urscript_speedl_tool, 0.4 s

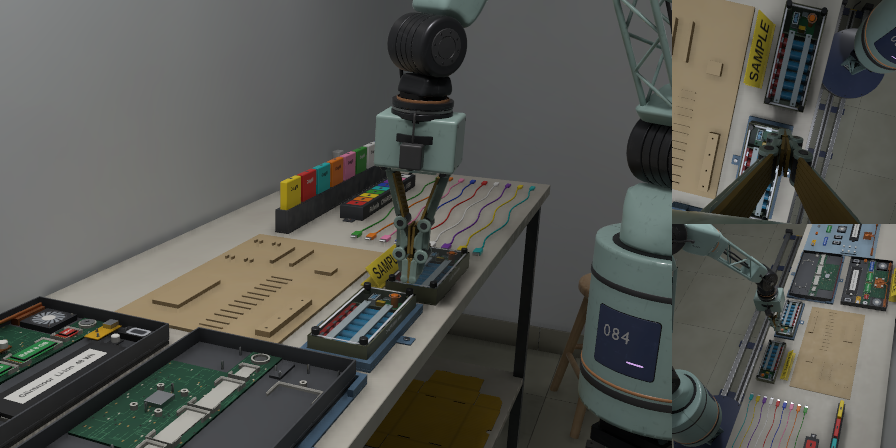R 124 400 1152, -2 100 4, 95 3 -31, 0. Base. Camera 1299, 1 28 96, 100 -2 0

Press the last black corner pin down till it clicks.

speedl(in_tool([-0.001, 0.000, 0.041, -0.05, -0.04, 0.16]), a=5)
rq_move(255)
set_base([0.000, 0.000, 0.000])
